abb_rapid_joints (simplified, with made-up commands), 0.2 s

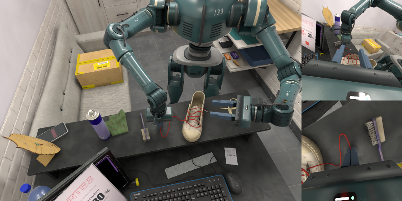R joints 103 24 -125 82 -72 63 39, 521 -143 23, 0 0 -100, 19 -98 -1, 1. L joints 54 34 -43 78 -51 76 -71, 513 72 191, -14 -97 -20, -99 14 0, 44. Torso joints 486. Base. Camera 951 -30 785, -59 -19 -79, -20 98 -9
T_ROB_R: MoveAbsJ [102.6,23.9,-125.0,82.2,-72.3,62.8,39.5], v10, fine, tool0;
T_ROB_R: g_MoveTo 0.9;
T_ROB_L: MoveAbsJ [54.3,34.0,-43.5,77.6,-51.1,75.6,-71.1], v10, fine, tool0;
T_ROB_L: g_MoveTo 44.3;
Set_torso [485.9];
Set_base [0.0,0.0,0.0];

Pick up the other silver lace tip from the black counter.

T_ROB_R: MoveAbsJ [102.7,24.1,-125.1,82.4,-72.4,62.7,39.6], v10, fine, tool0;
T_ROB_R: g_MoveTo 13.9;
T_ROB_L: MoveAbsJ [54.3,33.9,-43.5,77.5,-51.1,75.6,-71.2], v10, fine, tool0;
